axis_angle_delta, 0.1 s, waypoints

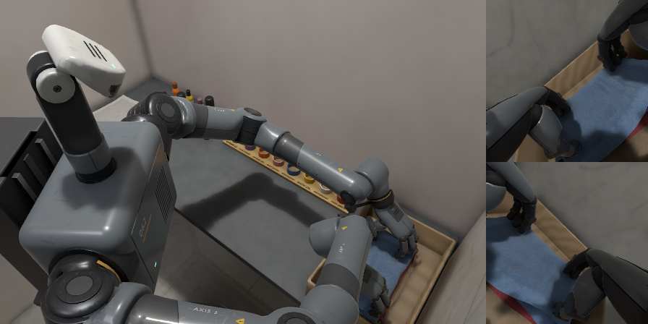R 574 -5 55, 0 -1 -100, 89 -46 0, 56, tips 17 11 123, 27 83 124, 6 83 124, -16 83 121. L 665 136 54, 0 0 -100, -78 62 0, 55, tips 17 -11 124, 27 -83 125, 6 -83 124, -16 -83 121. Base. Camera 344 -404 933, -7 69 -72, 100 6 -4

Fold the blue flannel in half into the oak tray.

right position: 0.0 0.0 -0.2; gripper: 5.6; thumb: 0.0 0.0 0.0; index: 0.0 0.0 0.0; middle: 0.0 -0.1 0.0; ring: 0.0 0.0 0.0
left position: 0.0 0.0 -0.2; gripper: 5.6; thumb: 0.0 0.0 0.0; index: 0.0 0.0 0.0; ring: 0.0 0.0 0.0
base: 0.0 0.0 0.0
